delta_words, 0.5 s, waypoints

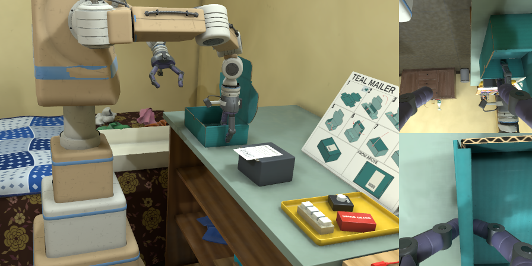R 117 488 1316, 0 100 0, -25 0 97, 4, tips 0 -9 144, 0 11 145. L -92 371 1540, 27 57 -77, 94 0 33, 70, tips 0 44 146, 0 -43 147. Base. Camera 1336, 2 34 94, 100 -5 0

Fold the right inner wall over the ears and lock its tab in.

R down 1 tipaway 0 open 27t500484501i500516500 L right 0 close 1t500499500i500500500 B500500500
